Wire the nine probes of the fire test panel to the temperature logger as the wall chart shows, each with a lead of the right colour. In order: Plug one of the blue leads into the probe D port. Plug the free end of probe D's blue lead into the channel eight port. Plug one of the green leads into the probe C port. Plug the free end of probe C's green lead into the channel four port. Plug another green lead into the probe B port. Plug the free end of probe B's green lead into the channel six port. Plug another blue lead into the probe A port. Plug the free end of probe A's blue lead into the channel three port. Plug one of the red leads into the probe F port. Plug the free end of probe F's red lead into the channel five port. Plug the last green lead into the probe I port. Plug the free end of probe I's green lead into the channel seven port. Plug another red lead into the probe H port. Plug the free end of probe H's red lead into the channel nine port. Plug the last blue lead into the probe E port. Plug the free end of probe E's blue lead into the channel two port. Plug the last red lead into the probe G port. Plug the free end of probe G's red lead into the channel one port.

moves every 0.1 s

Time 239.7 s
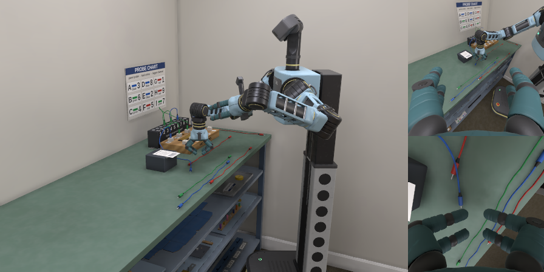C516 R494650676500600500600500502021t519482609i519519609m481518609r481481609e540605737 L523572571469540586594500534111t519566631i519434631m481434631r481566631e602578559

hold
hold
hold
Rt500498500i500501500m500502500r500499500
Rt500490504i500510504m500510504r500490504
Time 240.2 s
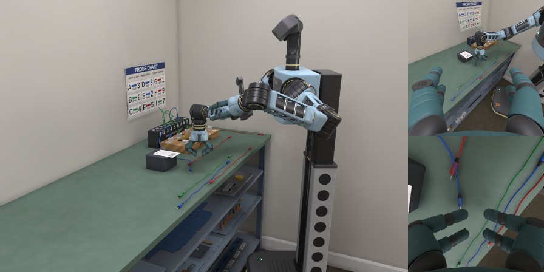C516 R494651676500600500600500502021t519481609i519519609m481519609r481481609e541605737 L523572571469540586594500534111t519566631i519434631m481434631r481566631e602578559

Rt500479516i500523519m500524519r500477519
Rt500475522i500523521m500522521r500478521
hold
Ri500510508m500510508r500490508
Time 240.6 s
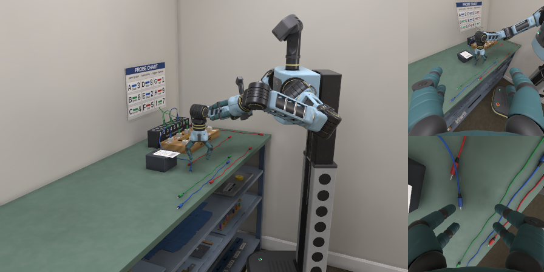C516 R494651676500600500600500502069t519456629i519541628m481541628r481460628e541606737 L523572571469540586594500534111t519566631i519434631m481434631r481566631e602578559

Ri500505503m500505503
hold
hold
R498502506500501500500
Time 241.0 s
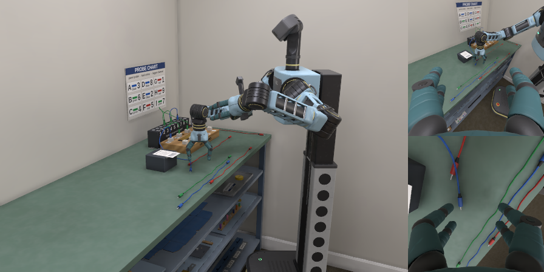C516 R494651676500600500600500502076t519454631i519546631m481546631r481454631e541606737 L523572571469540586594500534111t519566631i519434631m481434631r481566631e602578559

R494506514500503500500
R491513518
R492521517500503500500
R495526512
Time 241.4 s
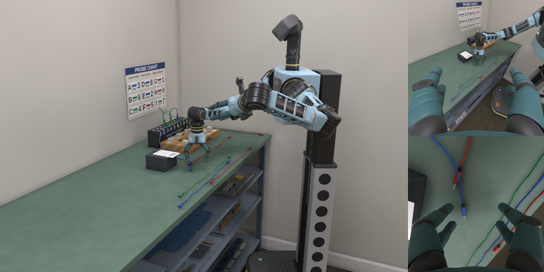C516 R491656681500600500600500499076t519454631i519546631m481546631r481454631e541606739 L523572571469540586594500534111t519566631i519434631m481434631r481566631e602578559

R498526506
R500523502
R501519501
R505514501
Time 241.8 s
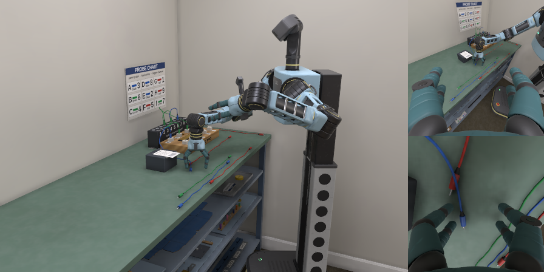C516 R491664682500600500600500498076t519454631i519546631m481546631r481454631e542608738 L523572571469540586594500534111t519566631i519434631m481434631r481566631e602578559

R511509501
R517504501
R522502500
R525500500
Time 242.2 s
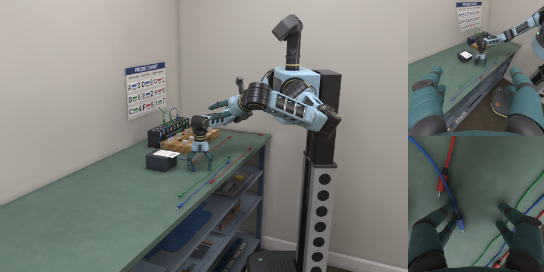C516 R496665682499600500600501498076t519454631i519546631m481546631r481454631e544611741 L523572571469540586594500534111t519566631i519434631m481434631r481566631e602578559

R527500500
R521494500
R513487500
R501479496
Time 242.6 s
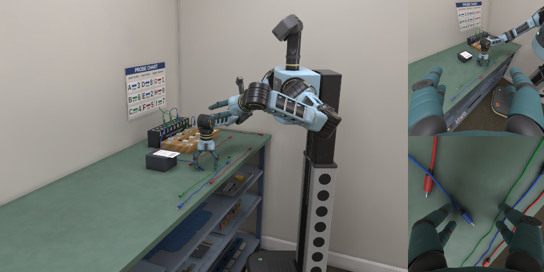C516 R502663681499600500600501498076t519454631i519546631m481546631r481454631e547614744 L523572571469540586594500534111t519566631i519434631m481434631r481566631e602578559

R491476489
R486477484
R485481483
R490487487
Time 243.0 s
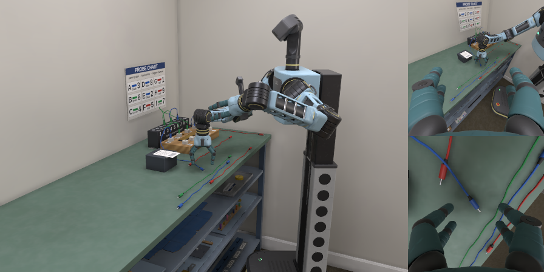C516 R498656676500600500600500498076t519454631i519546631m481546631r481454631e543609739 L523572571469540586594500534111t519566631i519434631m481434631r481566631e602578559

R495493493
hold
hold
hold
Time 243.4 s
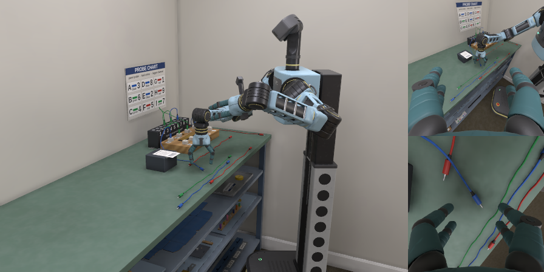C516 R497655675500600500600500498076t519454631i519546631m481546631r481454631e542608736 L523572571469540586594500534111t519566631i519434631m481434631r481566631e602578559

hold
Rt500504497i500495494m500495494r500505495
R501499501t500512486i500486484m500486484r500513485
Rt500515483i500484482m500484482r500516482
Rt500513484i500487485m500487485r500513484
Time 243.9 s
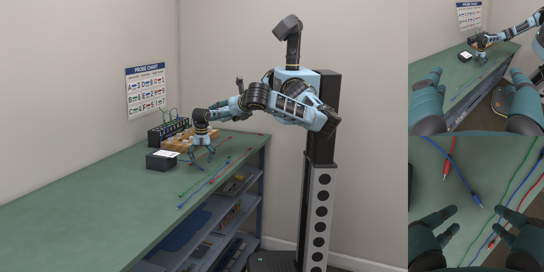C516 R497655675500600500600500498053t518465621i519534620m481534620r481465621e542608736 L523572571469540586594500534111t519566631i519434631m481434631r481566631e602578559

Rt500509489i500491489m500491489r500509489
Rt500509493i500491493m500492493r500508493
Rt500509496i500492496m500492496r500508496
Rt500510499i500490499m500490499r500510498
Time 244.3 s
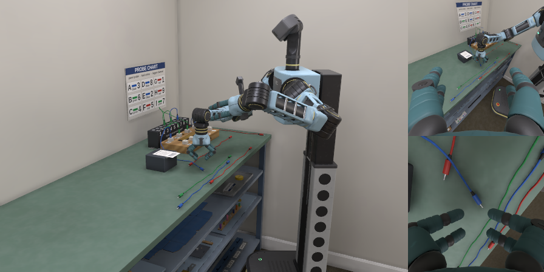C516 R497655675500600500600500498030t519477609i519523609m481524609r481476610e542608736 L523572571469540586594500534111t519566631i519434631m481434631r481566631e602578559

Rt500511500i500488500m500488500r500511499
Rt500502499i500497499m500497499r500503498
Rt500506497i500491495m500491495r500509495
Rt500502499i500497498m500497498r500503499
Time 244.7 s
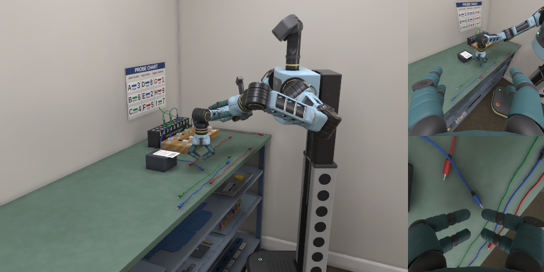C516 R497655675500600500600500498015t519485608i519515608m481515608r481484608e542608736 L523572571469540586594500534111t519566631i519434631m481434631r481566631e602578559

Rt500507497i500491495m500491495r500509496
Rt500501502i500500503m500500503r500501503
Rt500502499i500497499m500497499r500503499
Rt500498502i500502503m500502503r500498503
R501500502500499500500t500499501i500502502m500502502
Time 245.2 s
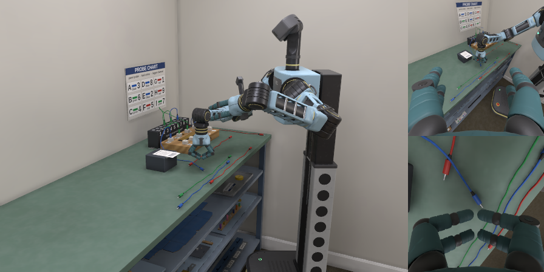C516 R497655675500600500600500498005t519489607i519510607m481510607r481490607e542608736 L523572571469540586594500534111t519566631i519434631m481434631r481566631e602578559

R500503504500495500500
R499506508500489500500
R498511513499482500500
R497515516499475500500
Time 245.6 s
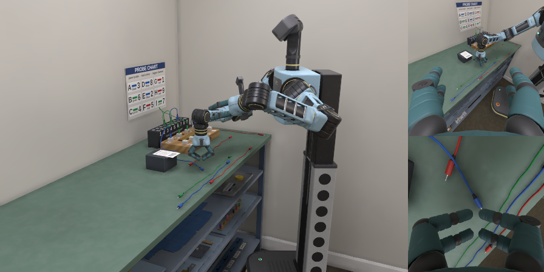C516 R496657677500600500600500509008t519488609i519512609m481512609r481488609e542608738 L523572571469540586594500534111t519566631i519434631m481434631r481566631e602578559

R496518519500471500500
R497519519500470500500
R497521517500473501500
R498522513499478501500
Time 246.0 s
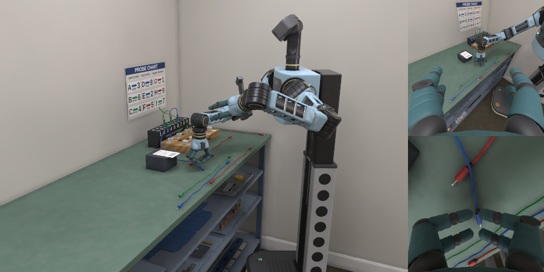C516 R495663682500600500591500541008t519488609i519512609m481512609r481488609e542608743 L523572571469540586594500534111t519566631i519434631m481434631r481566631e602578559

R499521508
R500518505500494500500
R501516502
R501513501
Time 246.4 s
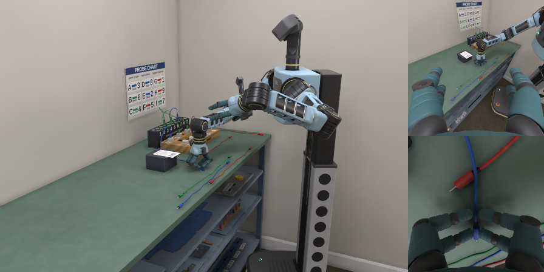C516 R494670684500600500586500551008t519488609i519512609m481512609r481488609e543609744 L523572571469540586594500534111t519566631i519434631m481434631r481566631e602578559

hold
hold
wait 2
R501503501r500501501
R501504501t500500501
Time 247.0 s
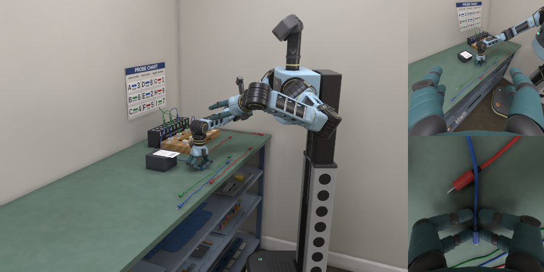C516 R494672684500600500586500552007t519488609i519512609m481512609r481488609e543610743 L523572571469540586594500534111t519566631i519434631m481434631r481566631e602578559

hold
hold
Rt500505501i500496501r500500501
R502505501
R502506501i500496501m500500501
